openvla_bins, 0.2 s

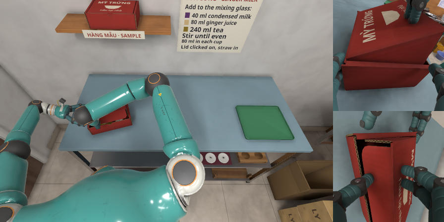R -359 28 852, -21 5 98, -24 -97 0, 40, tips 0 -31 145, 12 26 146, -12 26 146. L -447 25 914, 94 19 29, 10 64 -76, 126, tips 0 72 146, 12 -72 147, -12 -74 145. Base. Camera 833, 2 -60 -80

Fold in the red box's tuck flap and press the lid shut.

128 134 132 128 128 128 54 128 127 128 128 128 128 128 128 128 129 128 128 128 128 128 253 128 128 128 128 128 128 128 129 129 128 128 128
